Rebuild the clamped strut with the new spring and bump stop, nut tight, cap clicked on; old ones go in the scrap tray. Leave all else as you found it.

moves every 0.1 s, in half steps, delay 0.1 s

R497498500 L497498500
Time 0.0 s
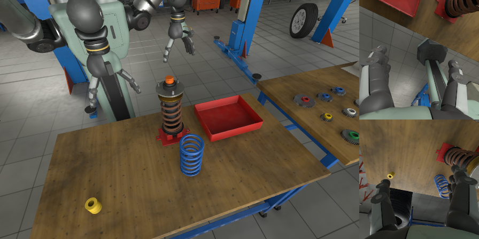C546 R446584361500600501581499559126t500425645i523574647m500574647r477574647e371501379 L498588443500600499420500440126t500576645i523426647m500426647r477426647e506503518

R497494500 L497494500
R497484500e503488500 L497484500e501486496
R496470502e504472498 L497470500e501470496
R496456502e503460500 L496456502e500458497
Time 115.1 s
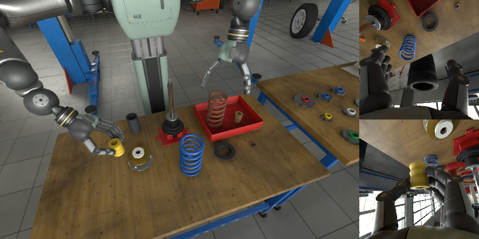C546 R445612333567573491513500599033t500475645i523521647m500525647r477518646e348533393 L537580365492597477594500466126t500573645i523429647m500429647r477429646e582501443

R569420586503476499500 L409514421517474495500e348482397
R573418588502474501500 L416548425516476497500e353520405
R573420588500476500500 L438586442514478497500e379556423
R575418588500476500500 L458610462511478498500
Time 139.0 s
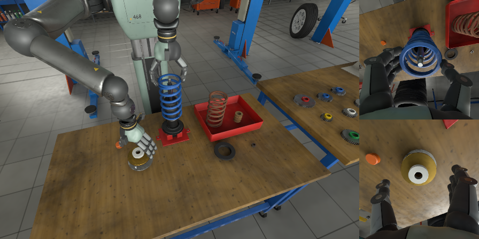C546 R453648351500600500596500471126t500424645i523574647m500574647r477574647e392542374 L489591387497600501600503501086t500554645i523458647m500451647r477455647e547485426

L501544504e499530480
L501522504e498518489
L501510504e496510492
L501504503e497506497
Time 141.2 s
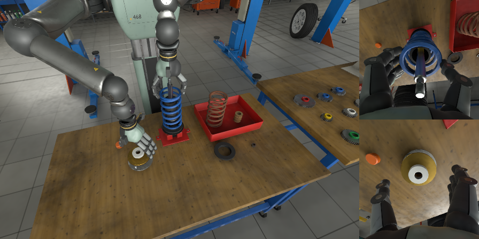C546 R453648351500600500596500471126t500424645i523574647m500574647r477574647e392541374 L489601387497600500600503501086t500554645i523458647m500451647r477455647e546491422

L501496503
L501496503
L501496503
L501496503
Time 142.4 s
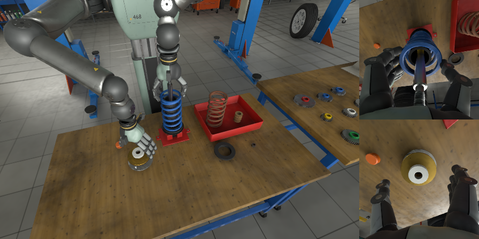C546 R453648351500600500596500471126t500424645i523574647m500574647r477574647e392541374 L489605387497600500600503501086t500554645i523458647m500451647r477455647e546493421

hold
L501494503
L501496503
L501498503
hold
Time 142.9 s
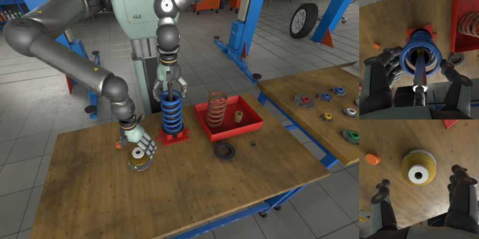C546 R453648351500600500596500471126t500424645i523574647m500574647r477574647e392541374 L489605387497600500600503501086t500554645i523458647m500451647r477455647e546494421

L501494504
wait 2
L501492503
L501498503t500455492i500524495m500525497r500527496
Lt500484500i500508499m500509500r500509499
L501496503500502500500t500501500i500499500m500499500r500499500
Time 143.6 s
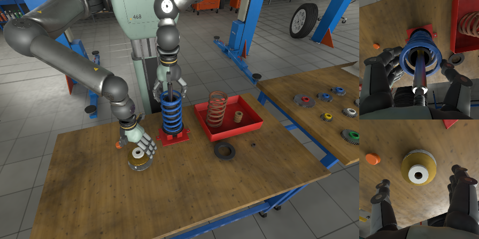C546 R453648351500600500596500471126t500424645i523574647m500574647r477574647e392541374 L489606387496600500600504501086t500555645i523458647m500451647r477455647e546494420

hold
L501496503500498500500i500499500m500499500
L501496503500500500500t500499500r500499500
Lt500502500i500498500m500497500r500497500
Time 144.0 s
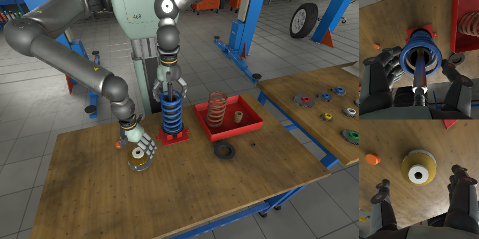C546 R453648351500600500596500471126t500424645i523574647m500574647r477574647e392542374 L489606387496600500600504501091t500557644i523456647m500449647r477453647e546494420

Lt500504500i500491500m500493500r500491500
L501496504500498500500t500507500i500484500m500490500r500489500
L501484504t500508500i500485500m500489500r500488500e496488505
L501466503t500508500i500487499m500489500r500489500
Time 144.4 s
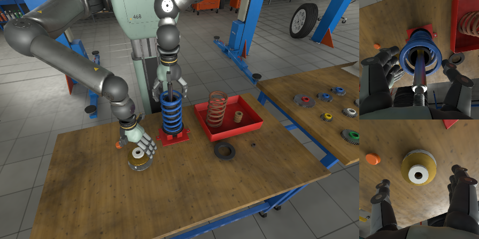C546 R453648351500600500596500471126t500424645i523574647m500574647r477574647e392542374 L489605387496600501600504501100t500561645i523447647m500443647r477446647e546494420

L501438503499500497500t500509500i500490499m500490499r500489499
L499410504t500509501i500489500m500490500r500489500
L499386502499500497500t500507500i500492500m500494500r500492500e497436539
L504376501499498496500e492432546
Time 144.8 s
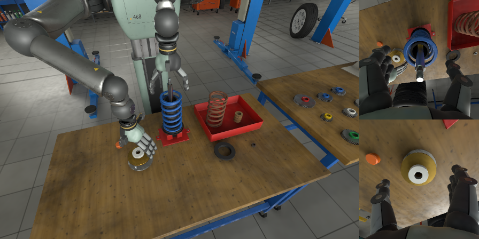C546 R453648351500600500596500471126t500424645i523574647m500574647r477574647e392542374 L489593387497600500600503501125t500571645i523431647m500429646r477431647e546486425

L517388495m500501500e495444543
L534420489501496498500e503464533
L561464473501494498500
L585510465501494498500
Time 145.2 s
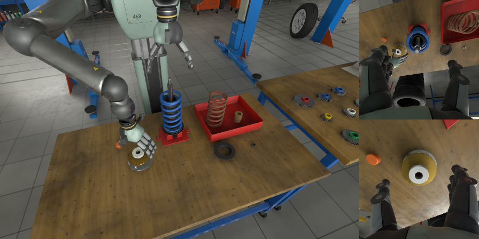C546 R453648351500600500596500471126t500424645i523574647m500574647r477574647e392541374 L494569385500600499600500503126t500575645i523427647m500427647r477427647e548473435

L595548460500492500500
L598570459500490500500
L596582462500490500500
L589586464498490499500
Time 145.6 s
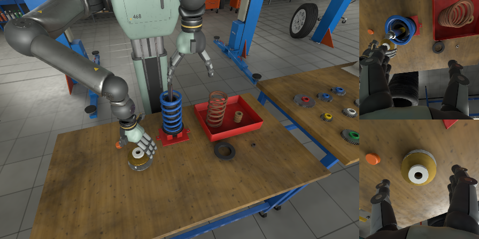C546 R453648351500600500596500471126t500424645i523574647m500574647r477574647e392541374 L514580376500600500600500509126t500575645i523427647m500427647r477427647e557482433

L587592463498490499500e535574472
L582594466498490499500e538590471
R499498502 L577600468498488499500e535600472
L572602471498488499500e526598475
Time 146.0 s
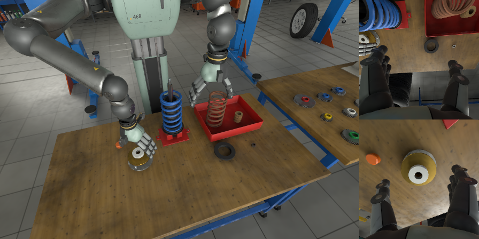C546 R453648351500600500596500471126t500424645i523574647m500574647r477574647e392541374 L530598368500600500599500516126t500575645i523427647m500427647r477427647e563495429

L565606472498490499500e513590477
L560612475498490499500e506600477
L547616481498492499500
L540618484498492499500e488602481
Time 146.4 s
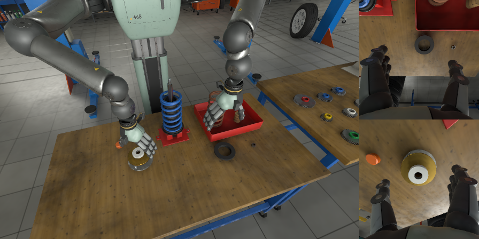C546 R453648351500600500596500471126t500424645i523574647m500574647r477574647e392542374 L545622361500600500597500524126t500575645i523427647m500427647r477427647e568515425

L526612488498492499500e483600483
L515604495498494499500e477586487
L504574499e477554487
L500542500498498499500e480532491
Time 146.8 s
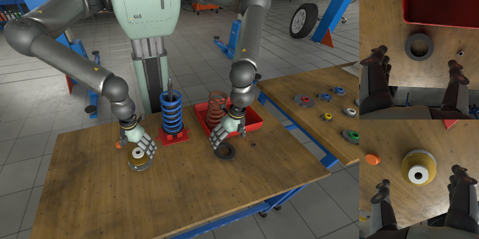C546 R453648351500600500596500471126t500424645i523574647m500574647r477574647e392541374 L552649359500600500595500530126t500575645i523427647m500427647r477427647e564537421

L499518502e489522496
L497502501e492510497
hold
L499498504
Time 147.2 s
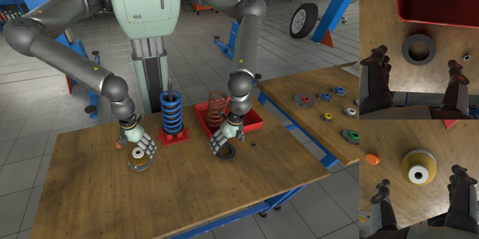C546 R453648351500600500596500471126t500424645i523574647m500574647r477574647e392541374 L552653358500600500595500531126t500575645i523427647m500427647r477427647e563539421

L499500504t500497500i500502500m500502500r500501500
L497510501t500495500i500505500m500505500r500505500
L496524501499500502500t500487504i500506502m500507502r500506502
L496540501t500499500i500500499m500501500r500500499
L498550499t500499500i500499500r500499500
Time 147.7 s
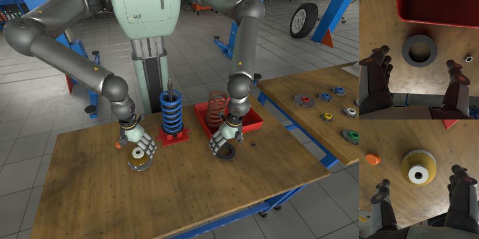C546 R453648351500600500596500471126t500424645i523574647m500574647r477574647e392541374 L551657358499600500595501531118t500568646i523432648m500433648r477432648e561543420

L497544501t500485503i500508502m500508502r500508502
L497530503t500502499i500500499m500500499r500500499
L499512502t500496500i500502500m500502500r500502500
Lt500507497i500497498m500496498r500497498
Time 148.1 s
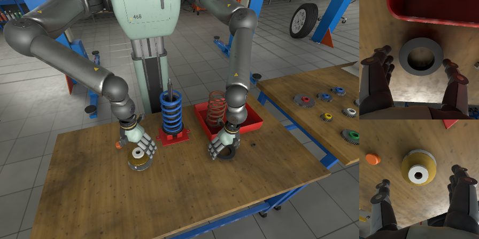C546 R453648351500600500596500471126t500424645i523574647m500574647r477574647e392541374 L551665358499600500595501531109t500563647i523435648m500436648r477435648e558548419

Lt500505498i500498499
hold
Lt500499500i500501500m500501500r500501500
L501500504t500494500i500505500m500506500r500505500
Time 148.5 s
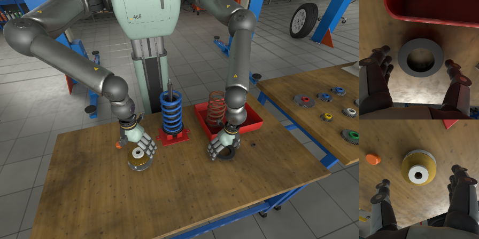C546 R453648351500600500596500471126t500424645i523574647m500574647r477574647e392541374 L551665358499600500595501531119t500569645i523432646m500432646r477432646e558549419

L501502504t500490500i500509500m500509500r500508500
Lt500489500i500511500m500511500r500510500
Li500511500m500510500r500511500
Lt500494500i500511500m500511500r500511500
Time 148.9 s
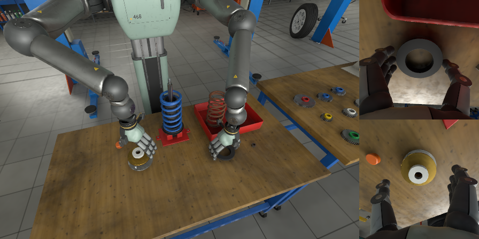C546 R453648351500600500596500471126t500424645i523574647m500574647r477574647e392541374 L551666358499600500595501531099t500559645i523443647m500443646r477442647e558549419

Lt500507500i500511500m500500501r500511500
Li500511500m500499500r500511500
Lt500501500i500499500m500502500r500500501
Lt500493500i500499500m500505500r500499500
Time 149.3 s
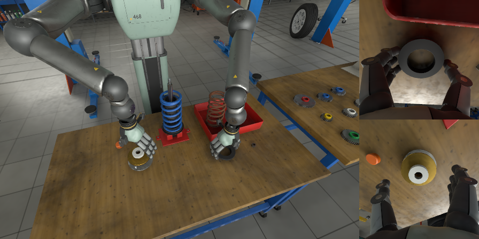C546 R453648351500600500596500471126t500424645i523574647m500574647r477574647e392541374 L551666358499600500595501531102t500564645i523455647m500445647r477454647e558549419

Lt500488501i500499500m500506500r500500501
Li500502500m500505501r500503500
Lt500489500i500507500m500509500r500508499
Li500508500r500508499
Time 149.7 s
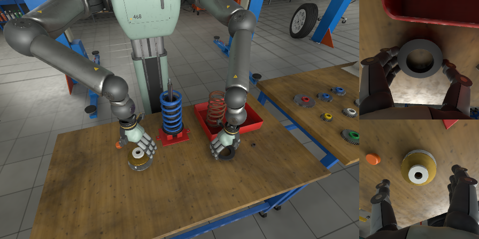C546 R453648351500600500596500471126t500424645i523574647m500574647r477574647e392541374 L551666358499600500595501531093t500558645i523452647m500447647r477452647e558549419

L499496502t500490500i500508500m500509500
L499488502i500506500
L499476502m500506500
L501454504t500488500i500507499m500508500r500507500
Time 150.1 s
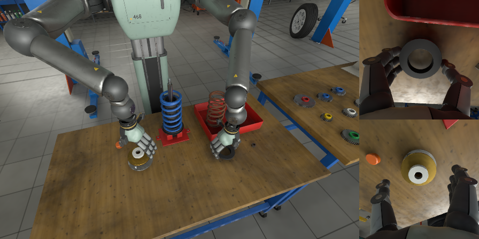C546 R453648351500600500596500471126t500424645i523574647m500574647r477574647e392541374 L551664358499600500595501531086t500555645i523456647m500452647r477457646e559548420

L499432504
L494408506t500488500i500508499m500508500
L488390510
L476374513
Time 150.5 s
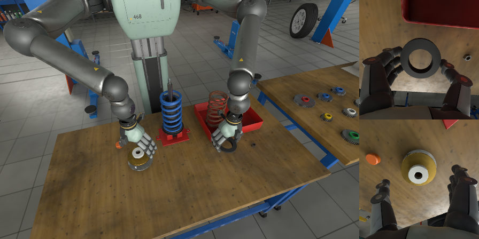C546 R453648351500600500596500471126t500424645i523574647m500574647r477574647e392541374 L550649359499600499595501531082t500553645i523458646m500454647r477459647e564539421

L466374518
L458374521e512426513
L449374524e506426513
L439380529e497432509
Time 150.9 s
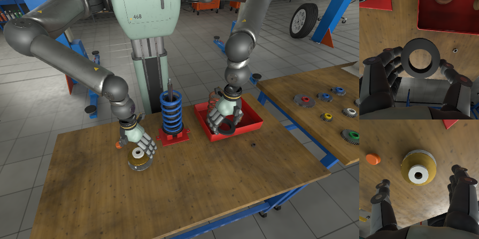C546 R453648351500600500596500471126t500424645i523574647m500574647r477574647e392541374 L541619363499600499595501530080t500552645i523459646m500455647r477460647e571519426

L431384533e485422507
L425392537502500501500e470408506
L418396539e466412507
L415402542e459420507
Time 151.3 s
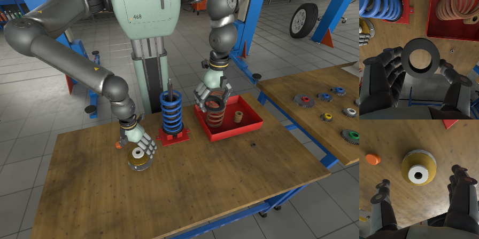C546 R453648351500600500596500471126t500424645i523574647m500574647r477574647e392541374 L525595370499600499595501530079t500552645i523459646m500455647r477460647e567500429

L410406544e455424507
L407414545e447424511
L403416544e445432510
L410432544t500489500i500508500m500507500r500506500e450454503
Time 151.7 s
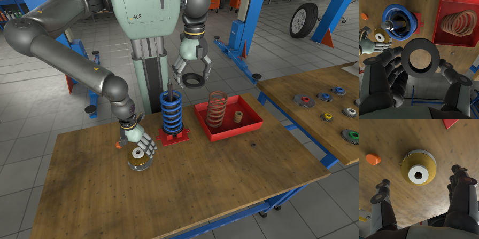C546 R453648351500600500596500471126t500424645i523574647m500574647r477574647e392541374 L508578378499600499595501530079t500551645i523459646m500455647r477460647e560487431

L417450541e456472497
L433482533
L451514525
L471550515
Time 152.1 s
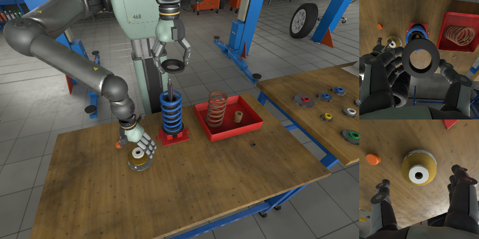C546 R453648351500600500596500471126t500424645i523574647m500574647r477574647e392542374 L491571386499600499595501530077t500551645i523461646m500457647r477462647e551480431

L488574509
L499582504
L501574504e499540474
L501554504e496528482
